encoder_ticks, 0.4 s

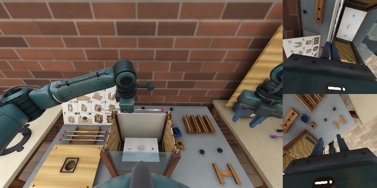R joints 122 81 -121 115 -86 88 -119, 375 -389 359, 0 0 -100, -48 -88 0, 44. L joints 76 23 -74 106 68 -101 -14, 449 50 343, 20 1 -98, -98 2 -20, 7. Torso joints 494. Base. Head 0 40. Camera 114 0 712, 77 0 -64, 0 -100 0
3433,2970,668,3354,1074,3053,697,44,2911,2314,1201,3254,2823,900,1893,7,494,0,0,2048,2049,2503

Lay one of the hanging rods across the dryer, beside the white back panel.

3434,2971,669,3354,1075,3054,696,44,2901,2228,1159,3211,2793,923,1942,0,494,0,0,2048,2050,2503
